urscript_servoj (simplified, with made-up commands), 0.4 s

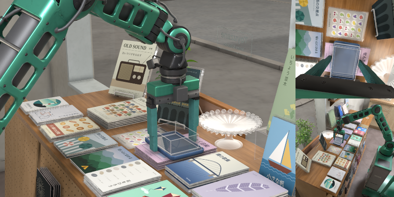R joints 0 34 31 88 33 57 88, 874 124 36, 0 0 -100, 100 1 0, 109. Camera 255 -901 546, 45 84 -31, 88 -48 -2
servoj([-0.0056, 0.6010, 0.5399, 1.5302, 0.5754, 0.9894, 1.5297])
rq_move(39)

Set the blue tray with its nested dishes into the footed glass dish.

servoj([-0.0084, 0.6023, 0.5387, 1.5284, 0.5772, 0.9905, 1.5294])
rq_move(59)
